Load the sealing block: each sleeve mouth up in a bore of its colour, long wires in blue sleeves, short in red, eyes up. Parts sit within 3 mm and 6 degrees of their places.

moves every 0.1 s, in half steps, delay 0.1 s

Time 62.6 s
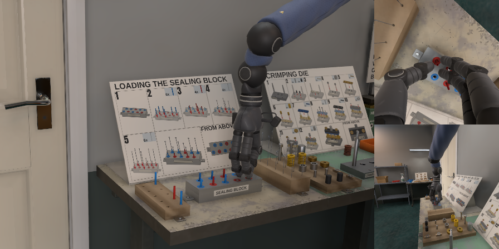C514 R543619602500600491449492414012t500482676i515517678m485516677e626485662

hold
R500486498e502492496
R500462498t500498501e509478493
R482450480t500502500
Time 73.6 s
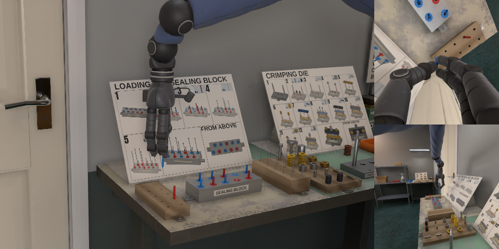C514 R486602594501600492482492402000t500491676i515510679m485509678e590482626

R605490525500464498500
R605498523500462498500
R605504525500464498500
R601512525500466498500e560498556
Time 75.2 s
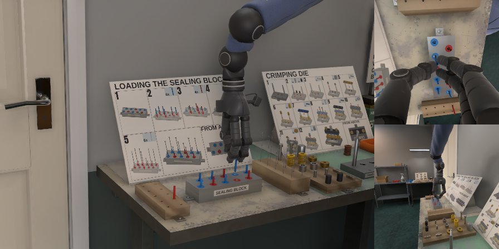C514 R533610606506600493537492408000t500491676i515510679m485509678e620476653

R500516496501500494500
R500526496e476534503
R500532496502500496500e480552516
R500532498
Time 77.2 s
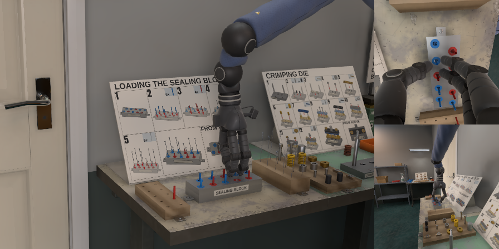C514 R533620606510599494537491408015t500479677i515517678m485516678e614485654

R500474498
R495454492
R475454471500498500500
R450466449500496500500
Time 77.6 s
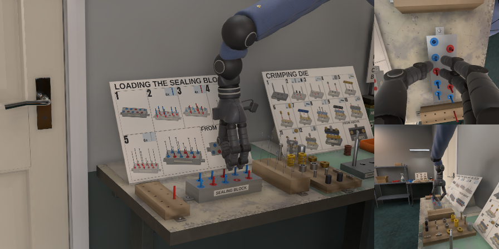C514 R531612604509599494538491408013t500482677i515517678m485516678e614482652

R434480433500494500500e439496442
R428488427500492502500e435500437
R428492427500492502500e435508437
R428494427500494502500e437512436
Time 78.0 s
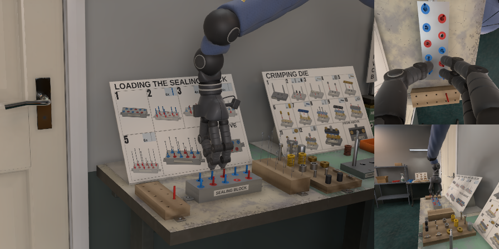C514 R515610589509599494542491410013t500482677i515517678m485516678e600482638

R430498427498494504500e436514433
R430502427498494504500
R432508431500494504500
R439512438500494502500
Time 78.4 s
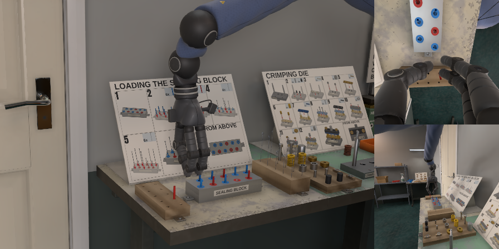C514 R502610576508599494546491412013t500482677i515517678m485516678e590483627

R455520453500496502500
R472530469500498502500
R486532485
R497528494
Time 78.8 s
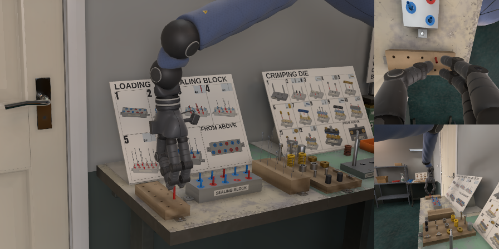C514 R493616567508599494549491413013t500482677i515517678m485516678e581489616

R502514498
hold
R500496498500500502500
hold
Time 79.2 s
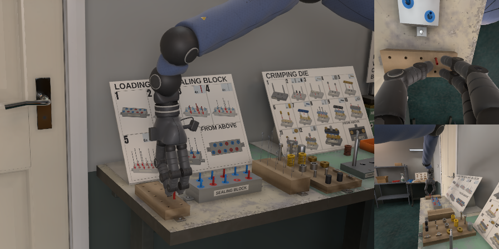C514 R492619567508600494549491413013t500482677i515517678m485516678e579491616

Rt500504500i500495500m500497501
R502500498t500505500m500496501
R502502496t500505500i500494500m500495500
Rt500505500i500494500m500494500
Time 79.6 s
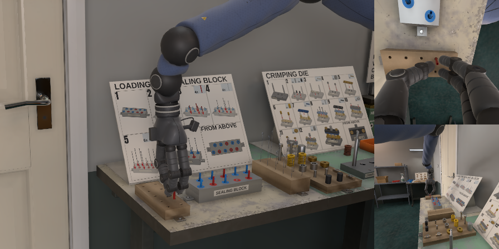C514 R492619567507600494549491413004t500486677i515513678m485513678e579492616

Rt500505500i500494500m500494500
R502498498t500501500i500498500m500499500
Rt500501499i500498499m500499499
Rt500503499i500497498m500498499
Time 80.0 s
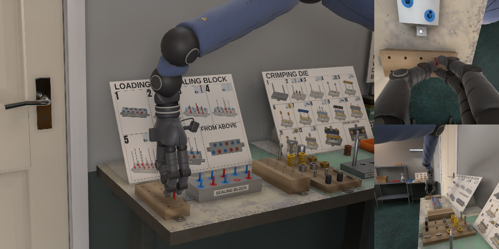C514 R493619567507600494549491413000t500489677i515509679m485509678e580492616

R500494498i500497499
R500472498e503484492
R502448500500498500500
R513426505500494500500
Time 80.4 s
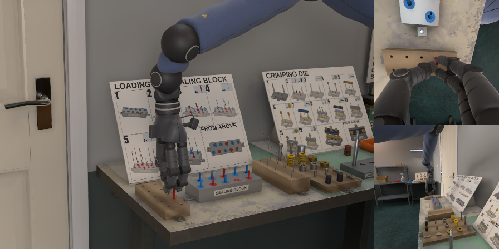C514 R492614567507600494549491413000t500490677i515509679m485507677e581488616

R525420511500490500500
R549434529500480500500
R571458545500468498500e552450539
R582478551500464498500e555456542
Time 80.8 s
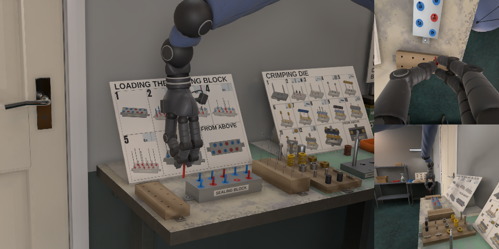C514 R500601572507600495559492420000t500490677i515509679m485507677e588479620

R584488551502464498500
R582496549500464498500
R582502549500464498500
R580510550500464498500
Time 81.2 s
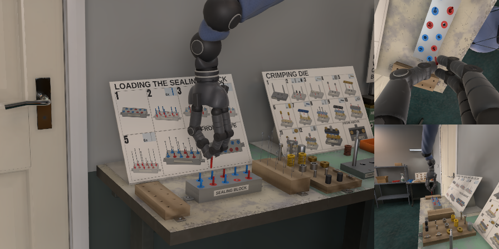C514 R520600585508600497581492441000t500490677i515509679m485507677e604469633

R575516546500466498500e546486537
R562526537502472500500
R545532525502480500500
R523534512500490498500e501534528
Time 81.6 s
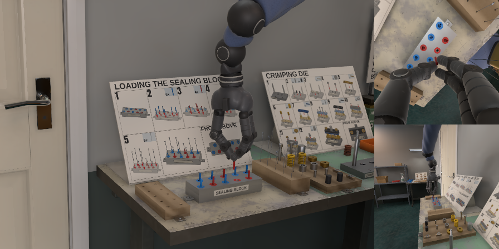C514 R533605593508600500591492458000t500490677i515509679m485507677e612467639

R506530503e489550531
R500518500e490538521
Re495516507
hold
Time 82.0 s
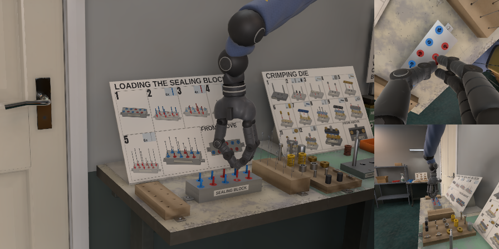C514 R535610595509600499592491461000t500490677i515509679m485507677e612474645

hold
hold
hold
R502506496502500500500
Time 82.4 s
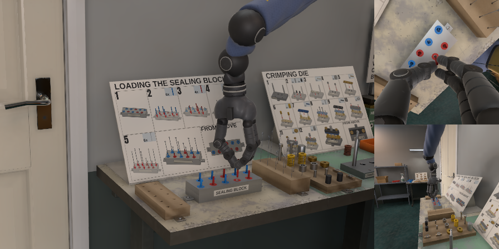C514 R535610594509600499592491461000t500490677i515509679m485507677e612474644

R502516496504500502500
R502526496504500502500
R502532496504500500500
R500532496
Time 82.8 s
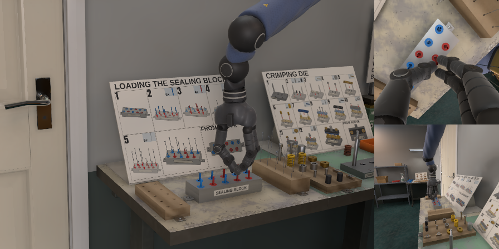C514 R535616594509600502592492461000t500490677i515509679m485507677e609477644

R500526498
R502512498
hold
hold
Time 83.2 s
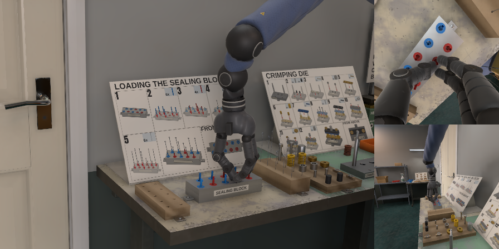C514 R535619594509600502592492461000t500490677i515509679m485507677e607479644

hold
Rt500501500
Ri500499500
Rt500499500i500501500m500501500
Rt500497500i500502500m500503500
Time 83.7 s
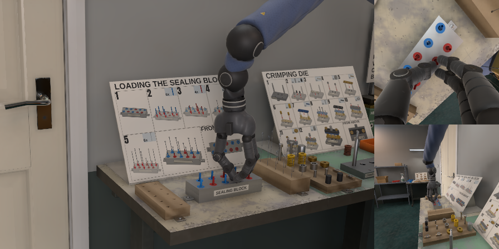C514 R535619594509600502592492461000t500490677i515510679m485507677e607479644

Rt500496500i500503500m500504500
Rt500494500i500504499m500505500
Rt500491500i500506499m500507500
Rt500491501
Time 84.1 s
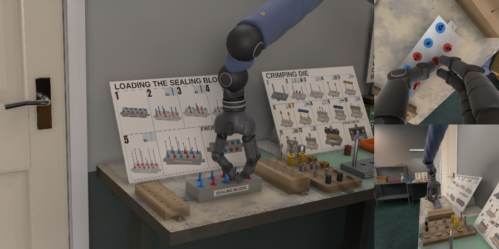C514 R535619594509600502592492461006t500485676i515515678m485512677e607479644

Rt500492501i500503500m500504501
hold
R500496498
R502476498t500497501
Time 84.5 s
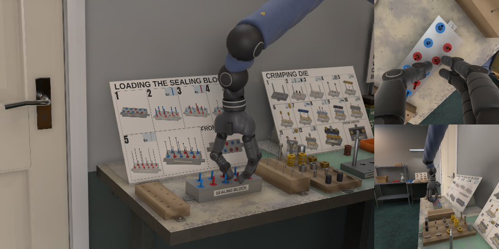C514 R535619594509600502592492461016t500479676i515517678m485516678e607479644

R504452500500504500500t500499501
R513438507500516500500t500503500e531470509
R522438514500526500500t500504500e540474518
R524448519500532500500e543484525
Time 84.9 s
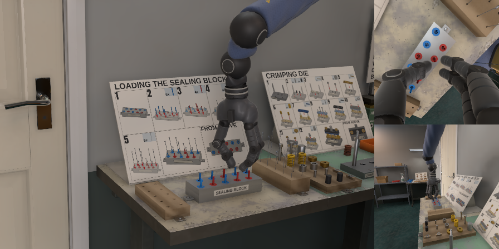C514 R537608596509600501587493451014t500480677i515517678m485516678e614473646

R526462519498534500500e539496530
R526470519498534500500
R526472519500534498500
R526476519500534498500
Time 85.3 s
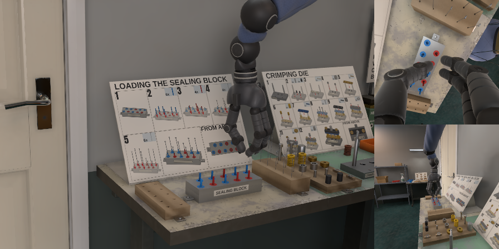C514 R543601601509600498571492430013t500482677i515517678m485516678e623471652

R526478519500534500500
R528482519500534500500
R528484519500534500500
R526484519500534500500e539506526
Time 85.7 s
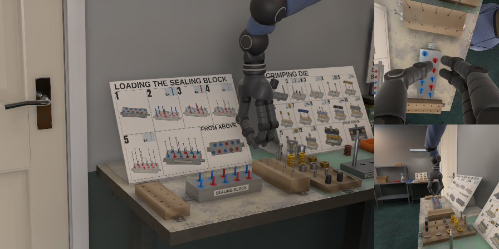C514 R549597605508600496551492414013t500482677i515517678m485516678e632473659

R526484519500534500500e539506526
R528486519500534500500e539510528
R528488521500534500500e541512528
R528490521498534500500e541514528
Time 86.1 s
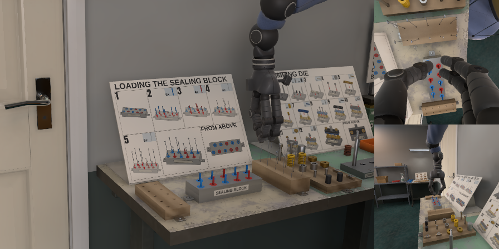C514 R554595610506600494530492405013t500482677i515517678m485516678e639473663

R528490519498534500500e543514527
R528492519500534500500
R528494519500534500500
R528496519500534500500
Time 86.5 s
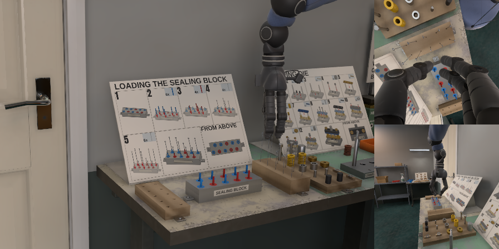C514 R561593615503600491501491400013t500482677i515517678m485516678e651476671

R530498521500534500500
R528500521500534500500
R528502519500534500500e540516520
R528510517500534500500e538518520
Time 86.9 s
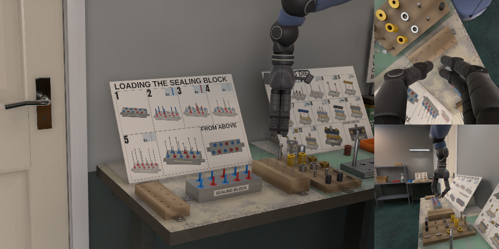C514 R567594620501600491475491403013t500482677i515517678m485516678e660480675

R526516517500530500500e534524520
R517524510500518500500e520524516
R508524501500508500500
R502514498
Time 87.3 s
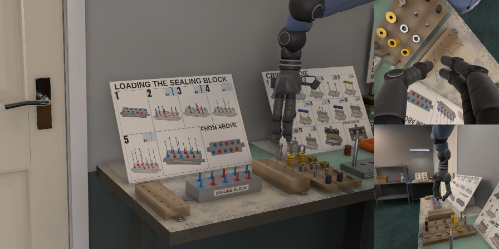C514 R571599623499600490461491408013t500482677i515517678m485516678e665483678

hold
hold
hold
hold
R502500500t500505500i500495500m500495500
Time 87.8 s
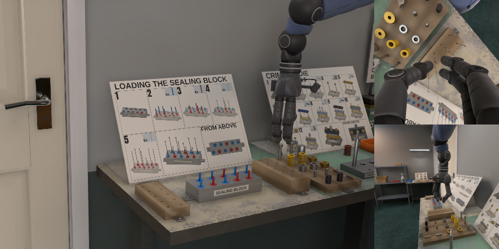C514 R571600623499600490461491408013t500482677i515517678m485516678e665484679

R502502502t500506500
Rt500506500i500494500m500494500
Rt500506500i500494500m500494500
Rt500505500i500494500m500495500
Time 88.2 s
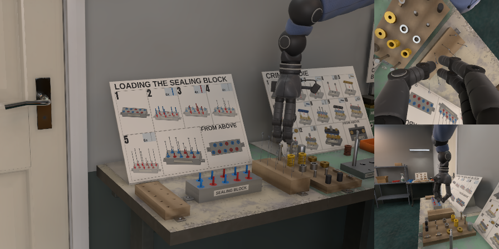C514 R571600624499600490461491408000t500489677i515511678m485510678e665485679

Rt500503499i500498499m500498499
Rt500506498i500496498m500495498
Rt500508496i500494497m500493497
hold
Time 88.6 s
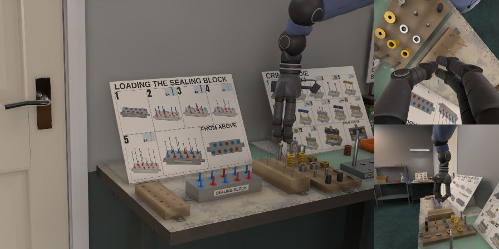C514 R571600624499600490461491408000t500493676i515507677m485506677e665485679

R502494498i500494498
R502472498
R502446498
R502422496502500500500e517466488
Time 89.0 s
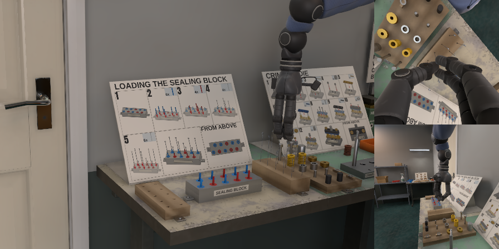C514 R571595624499600490461491408000t500494675i515506677m485505677e667483678

R497408494e514456482
R479410488e495456476
R458426480e471462473
R430456471i500497499e436472467
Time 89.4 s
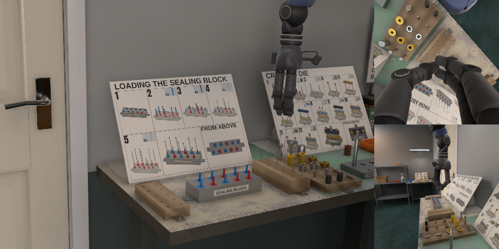C514 R566577622499600491461491408000t500494675i515505677m485505677e666473673

R412484463e414484465
R405506460e408496466
R415514463e416504471
R439528472i500496498e436516483
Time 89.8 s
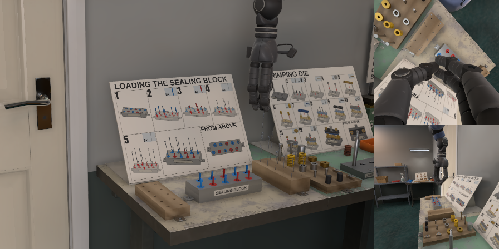C514 R547577614500600491461492408000t500494675i515506678m485505677e646470665

R462536482e457522495
R483538490e476526505
R495530494e491522509
R502518496
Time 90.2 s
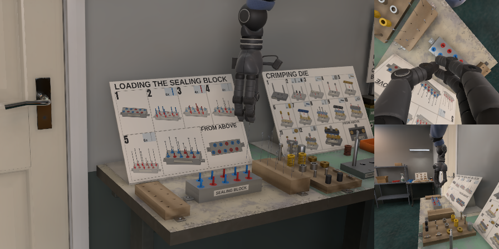C514 R542585612500600491461492408000t500494675i515506677m485505677e639474664

R502506498
hold
hold
hold
R506500495
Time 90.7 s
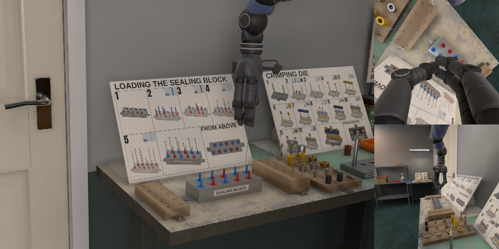C514 R542586612499600491461491408000t500494675i515506677m485505677e639474664

R508502495
R506504497
R504506498
R502508496
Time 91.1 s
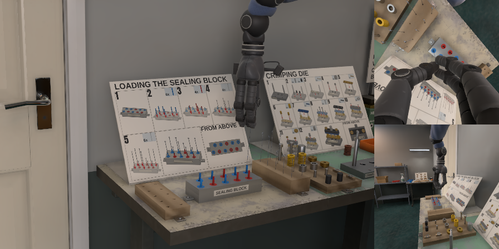C514 R543587612499600491461491408000t500494675i515506677m485505677e640475665

R500506496
hold
R502500498
hold
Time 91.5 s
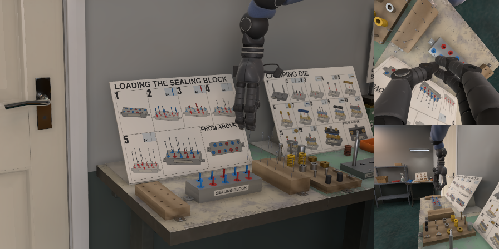C514 R543589612499600491461491408000t500494675i515506677m485505677e639476665

hold
R498522496500500498500
R496546496500500496500
R494550499500500496500e474526501
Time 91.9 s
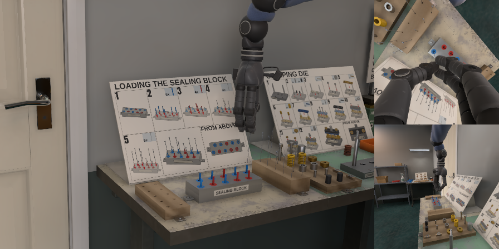C514 R542594612501600491461492408000t500494675i515506677m485505677e637479665

R494536499500500496500
R498518496
R502504496
hold
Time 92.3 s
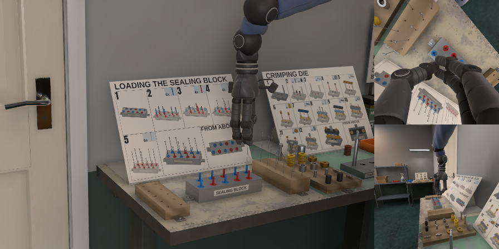C514 R541599612503599490461492408000t500494675i515506677m485505677e634481665

hold
hold
Rt500504499m500497499
Rt500501500i500499500m500499500
Rt500499500i500501500m500501500
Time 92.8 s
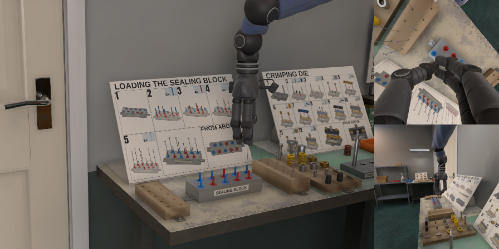C514 R541599612503599490461492408000t500494676i515506677m485505677e634481665

Rt500498500i500502500m500502500
Rt500497500i500503500m500503500
Rt500496500i500504500m500505500
Rt500491500i500509500m500508500
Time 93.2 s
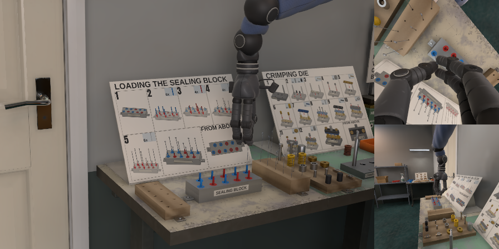C514 R541599612503599490461492408000t500491676i515509678m485508678e634481665

Ri500507500m500507500
hold
Rm500503501
R502494498
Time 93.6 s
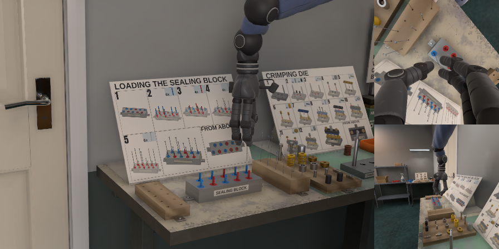C514 R541599612503600490461492408011t500482676i515516678m485515678e634481665

R502476498
R508458497
R534454496500500502500
R564466495e561488524
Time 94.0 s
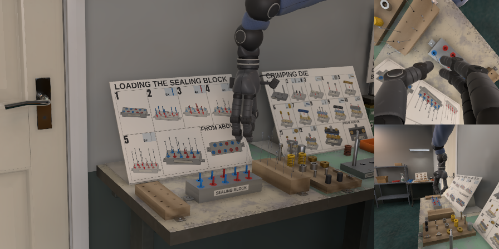C514 R542595612503600490461492408012t500482676i515516678m485517678e636479665

R582492495500500502500e568500531
R586518493500500502500e564516537
R574538494500500502500e552530537
R558548494e536534530
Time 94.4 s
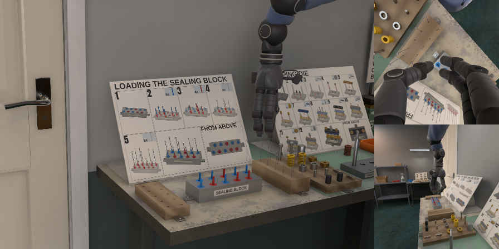C514 R560594611500600491461491408012t500482676i515516678m485517678e652480673

R538552494498500500500e517534522
R520548496
R510538497
R504528498
